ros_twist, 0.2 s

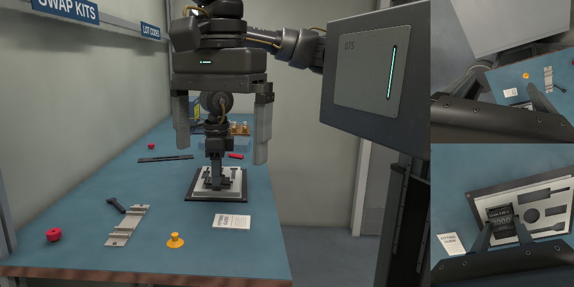R 435 -146 40, 0 1 -100, -28 -96 -1, 47. L 501 220 236, 0 0 -100, 70 -71 0, 110. Base. Camera 572 585 344, -17 -95 -27, -98 18 -2

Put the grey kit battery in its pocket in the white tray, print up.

right_twist: {linear: {x: -0.002, y: -0.001, z: -0.032}, angular: {x: 0.00, y: 0.00, z: 0.00}}
right_gripper: {position: 0.045}
left_twist: {linear: {x: 0.000, y: 0.000, z: 0.000}, angular: {x: 0.00, y: 0.00, z: 0.00}}
left_gripper: {position: 0.110}
cmd_vel: {linear: {x: 0.000, y: 0.000}, angular: {z: 0.00}}
